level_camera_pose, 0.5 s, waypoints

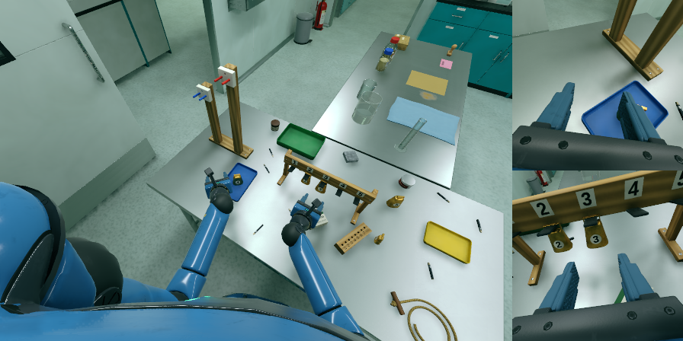R 225 781 403, 48 45 75, 84 1 -55, 55. L -164 772 508, -23 53 81, 96 -2 29, 62. Base. Camera 900, 0 82 58, 100 0 0
R556695351548545575584501445055 L459693377477553581596498529062 B500500500

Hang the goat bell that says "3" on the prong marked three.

done
